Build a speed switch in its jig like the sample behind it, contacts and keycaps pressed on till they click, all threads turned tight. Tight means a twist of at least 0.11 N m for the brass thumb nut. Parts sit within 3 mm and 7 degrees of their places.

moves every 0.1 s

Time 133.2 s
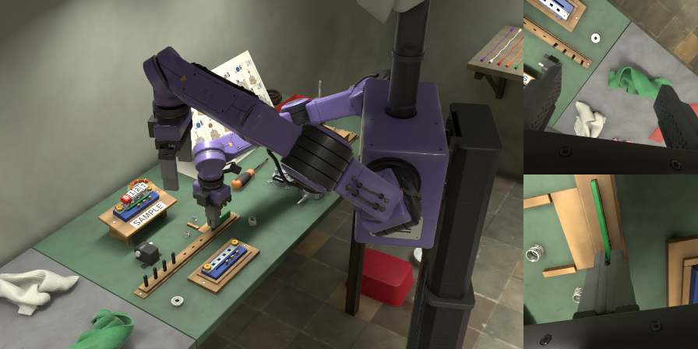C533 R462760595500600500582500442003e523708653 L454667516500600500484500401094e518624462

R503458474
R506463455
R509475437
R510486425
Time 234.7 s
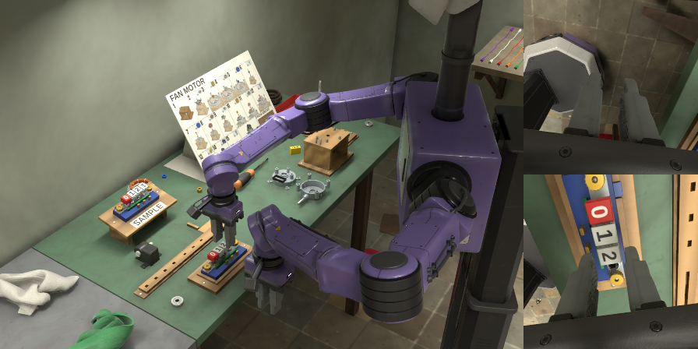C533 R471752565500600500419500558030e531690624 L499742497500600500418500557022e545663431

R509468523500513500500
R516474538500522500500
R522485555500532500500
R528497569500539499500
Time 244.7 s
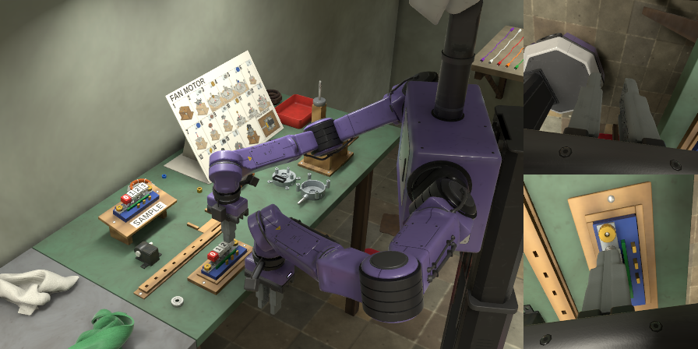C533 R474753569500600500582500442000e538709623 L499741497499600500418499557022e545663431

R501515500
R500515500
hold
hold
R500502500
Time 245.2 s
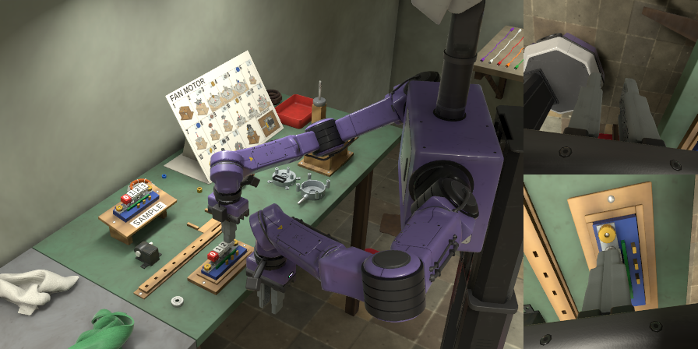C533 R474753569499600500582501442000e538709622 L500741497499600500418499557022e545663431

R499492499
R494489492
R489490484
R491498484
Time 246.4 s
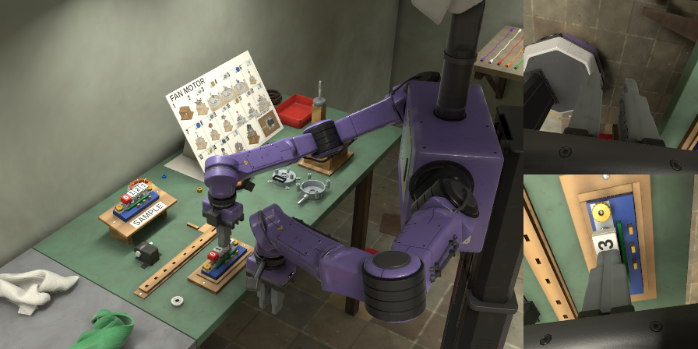C533 R471753564499600500582501442000e536707616 L500741497499600500418499557022e545663431

hold
hold
R500502502
R499492500
R493489493500500500500
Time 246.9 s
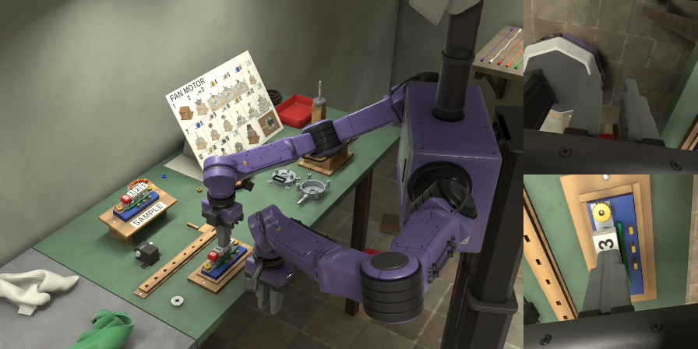C533 R471753564500600500582500442000e536707617 L499742497500600500418500557022e545663431

R489490485
R491498485
R495506490
R498511497
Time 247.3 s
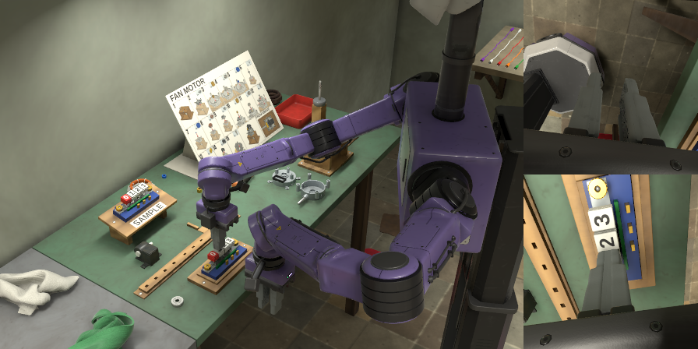C533 R468752560500600500582500442000e534704611 L499741497499600500418499557022e545663431

R499513500
R500513501
R500515501
R500515501
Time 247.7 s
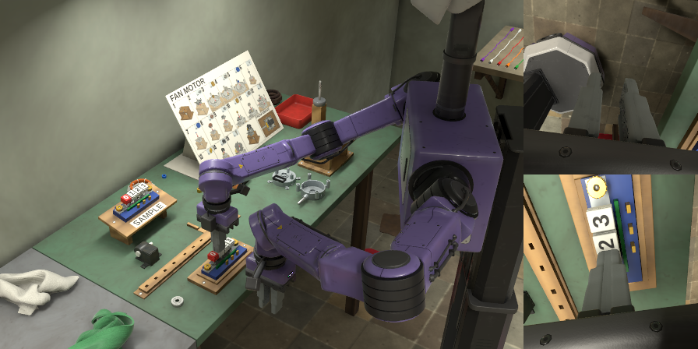C533 R468753560499600500582501443000e535704610 L500741497499600500418499557022e545663431

hold
hold
R500502501
R499492500
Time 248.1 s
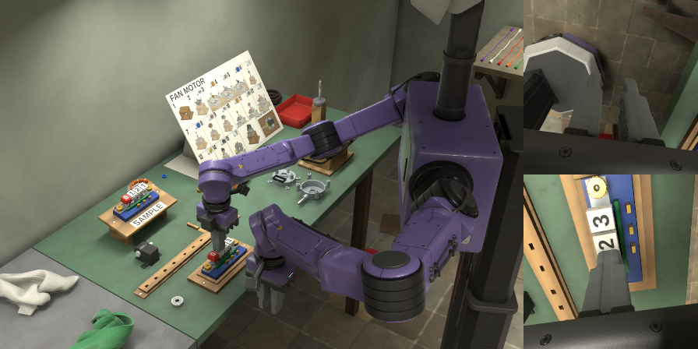C533 R468753560499600500582501443000e535704610 L500741497499600500418499557022e545663431

R493489493
R489490485
R491498485
R495506490
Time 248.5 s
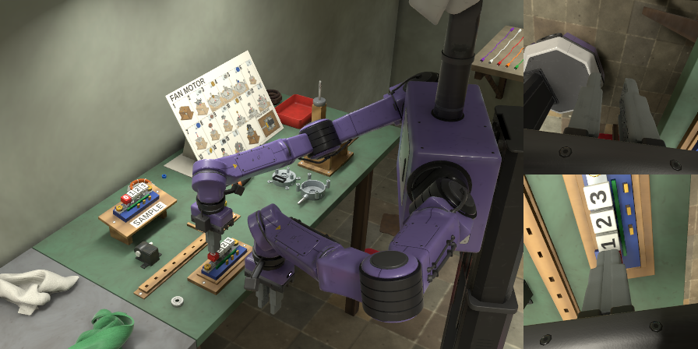C533 R465751556500600500582500442000e534700605 L499741497500600500418500557022e545663431

R498511497
R499513500
R500513501
R500515501
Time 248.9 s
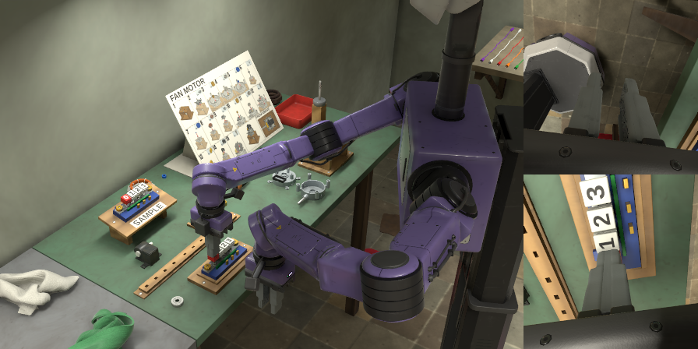C533 R465753555499600500582501443000e534700603 L499741497499600500418499557022e545663431

R500515501
hold
hold
R500509501
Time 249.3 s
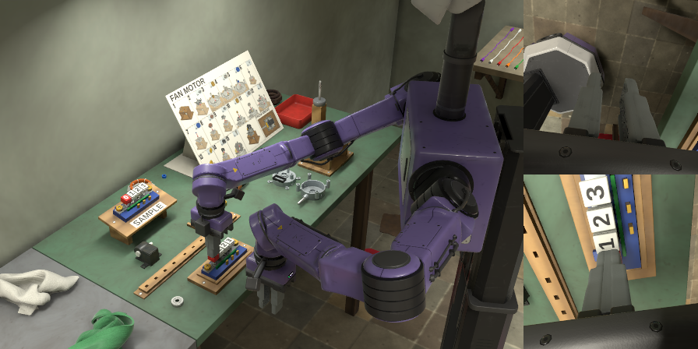C533 R465753555499600500582501443000e534700602 L500741497499600500418499557022e545663431

R500502501
R500488501
R500471502
R503449503
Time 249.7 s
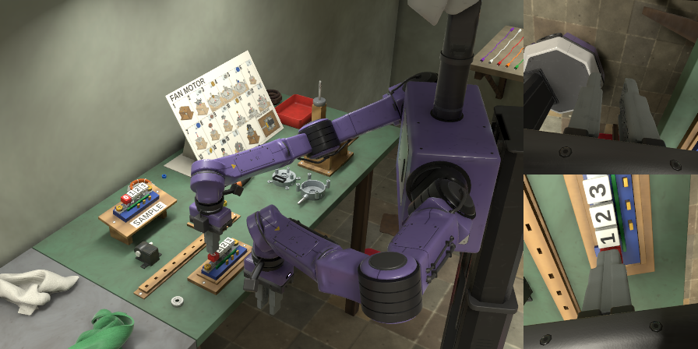C533 R465748555500600500582500442000e533699604 L499742497500600500418500557022e545663431

R507436506
R514432511
R520434518
R529446527
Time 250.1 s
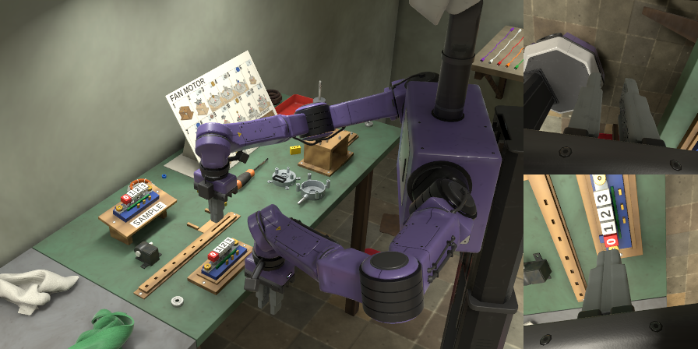C533 R469726559499600500582501442000e530691613 L499742497500600500418499557022e545663431

R538459534
R541476537
R538488535500500499540
R529497526500500498540
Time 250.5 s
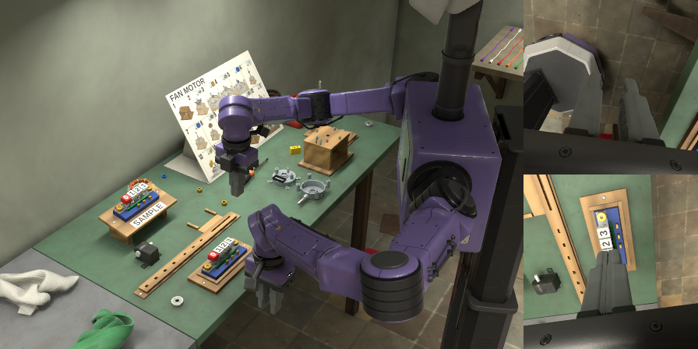C533 R482717571498600500582501442015e532690631 L499741497500600500418499557022e545663431

R520500518500500498540
R511500509501500498540
R505500504501500499540
R502500501500500500521
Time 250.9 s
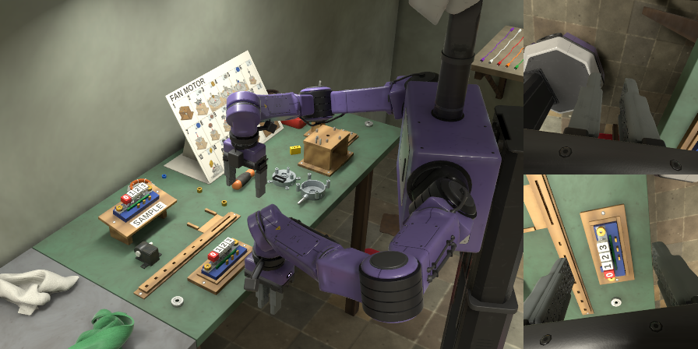C533 R486717574500600500582500442080e534691637 L499742497500600500418500557022e545663431

R501500500500500500500
hold
hold
hold
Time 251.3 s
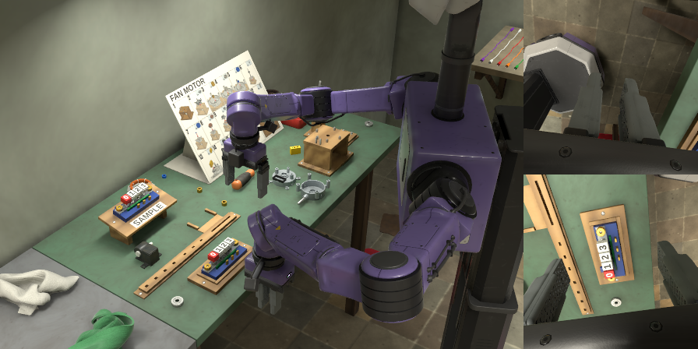C533 R486717574500600500582500442090e534691637 L499742497500600500418500557022e545663431

hold
hold
hold
hold
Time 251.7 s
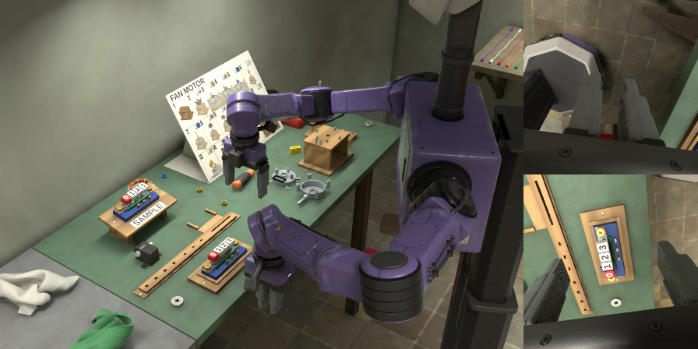C533 R486717574500600500582500442090e534691637 L499742497500600500418500557022e545663431

done
